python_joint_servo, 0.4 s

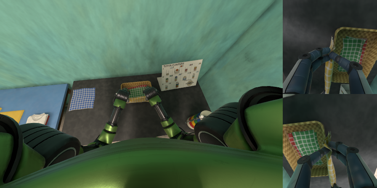R joints -23 -11 114 -16 -66 -155, 436 -101 161, 0 0 -100, -100 1 0, 0, tips 0 -8 143, 12 4 145, -12 4 145. L joints -25 -10 113 -17 -67 -154, 438 89 160, -1 0 -100, 100 -1 -1, 0, tips 0 7 142, 12 -7 144, -12 -5 144. Torso joints 778. Base. Camera 93 -7 962, 43 -5 -90, -11 -99 0
right.servo_j([-0.400, -0.187, 1.985, -0.282, -1.157, -2.701])
right.gripper.move(0.000)
right.move_thumb(0.000, -0.008, 0.143)
right.move_index(0.012, 0.004, 0.145)
right.move_middle(-0.012, 0.004, 0.145)
left.servo_j([-0.429, -0.169, 1.967, -0.290, -1.165, -2.693])
left.gripper.move(0.000)
left.move_thumb(0.000, 0.007, 0.142)
left.move_index(0.012, -0.007, 0.144)
left.move_middle(-0.012, -0.005, 0.144)
torso.move(0.778)
base.move(0.000, 0.000, 0.000)

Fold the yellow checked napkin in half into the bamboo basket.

right.servo_j([-0.357, -0.109, 1.832, -0.265, -1.072, -2.724])
right.move_thumb(0.000, -0.002, 0.140)
right.move_index(0.012, -0.003, 0.142)
right.move_middle(-0.012, -0.002, 0.142)
left.servo_j([-0.391, -0.090, 1.814, -0.276, -1.080, -2.710])
left.move_thumb(0.000, 0.002, 0.140)
left.move_index(0.012, -0.003, 0.142)
left.move_middle(-0.012, -0.002, 0.142)
